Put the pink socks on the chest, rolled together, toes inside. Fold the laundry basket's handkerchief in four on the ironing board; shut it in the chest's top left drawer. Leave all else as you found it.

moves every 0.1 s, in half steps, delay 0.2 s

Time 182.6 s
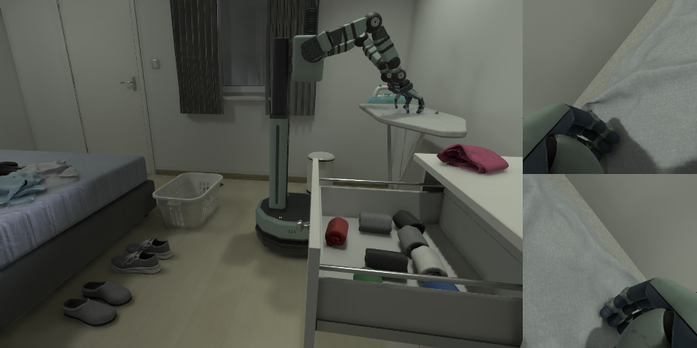C518 R698544638500600500598500481034t512516604i517563606m504563605r490563602e632440638 L710545698500600499402500519035t512485604i518437605m504438605r489437602e653447740

hold
Rt500502500i500496500m500497500r500496500 Lt500496500i500503500m500502500r500503500
R498504501t500504501i500494500m500495500r500495500 Lt500495500i500504500m500504500r500505500
R498506501r500495500 Li500504500
R496506500t500504500i500493499m500495500r500494500 Lt500494500i500504500m500504500r500505500
Rt500506500i500493500m500495500r500494500 L498504501i500504500m500504500r500505500
Rt501506500i500494500m500495500r500494500 Lt500494499i500504500m500504500r500505500
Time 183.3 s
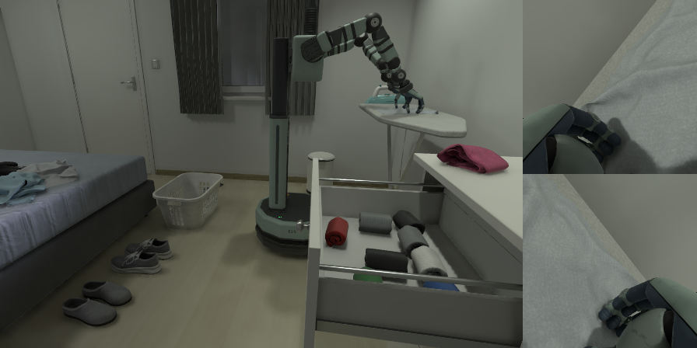C518 R698544638500600499598500481027t512519605i517557606m504558605r490558602e632440638 L710545698500600499402500519030t512484605i518441605m504441605r489442602e653447740

Ri500495500m500495500r500494500 L500506500t500493499i500505500m500504500r500505500
R499506498i500493500m500495500r500494500 Li500505500m500504500r500505500
R499504498t500502499i500494500m500495500r500494500 Lt500495500i500505500m500504500r500505500
Ri500494500m500495500r500494500 Lt500496500i500505500m500504500r500505500
Ri500492499m500495500r500494500 Lt500496500i500506499m500504500r500505500
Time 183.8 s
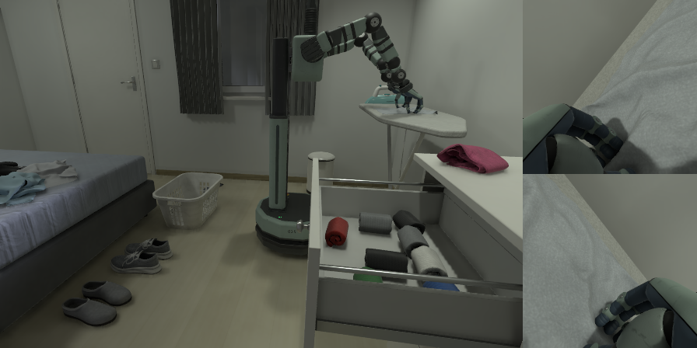C518 R698544638500600500598500481017t512520605i517549606m504551605r490548603e632440638 L711545698500600499402500519018t512477604i518447606m504447605r489450602e653447740

Ri500493499m500495500r500494500 Lt500495500i500506500m500504501r500505500
Ri500492498m500495500r500494499 Lt500495500i500507499m500504500r500505500
Ri500493498m500494500r500495499 Lt500494500i500505500m500505500r500505500
R496506500m500495500 Lt500494500i500506500m500505500r500506500
Rm500495499 L496504502t500493500i500505500m500505500
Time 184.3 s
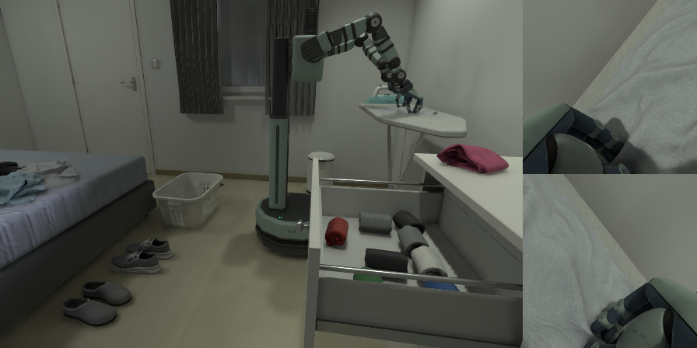C518 R699544638500600499598499481007t512522604i518540605m504544606r490540602e632440638 L710545698500600499402500519008t512474605i518454605m504452605r489457602e653446740

Rt501505499m500499499 Lt500492500i500506499m500505500
Rt501512498i499496498m500498499 L498506501t500491499i500505498m500505500
Rt502518495i499492496m500497498 Lt500496499m500505500
Rt502518495i499492496m500496498 L500506500t501490497m500501499
R500506500 Lt502484495i499506498m500502498
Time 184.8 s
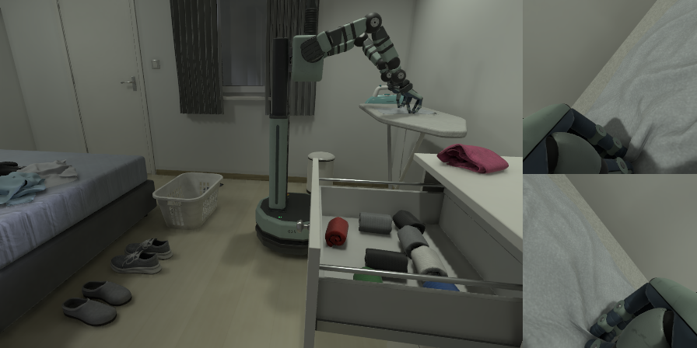C518 R698545638500600499598500481000t513526604i517538604m504540604r490538602e632441638 L710545698500600499402500519000t512471606i518459605m504458606r489462602e653446740

Rt502516495m500496498 Lt502477492i498510496m500504497
Rt502516495i499491496 Lt503476491
Lt503477491i498511495
L499504503502500499500
Rt502517495m501496499
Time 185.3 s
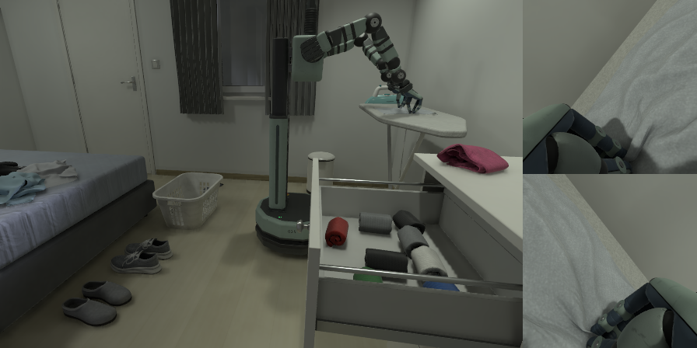C518 R698545638500600500598500481000t512527604i517538604m503539604r490538602e632441638 L710545698500600499402500519000t511470606i516459605m503459605r489462602e653447740

hold
R498498501 L502498504
R498482501t502518494m501495498 L502480504
R500464500 L502460504
R498452501 L497450504
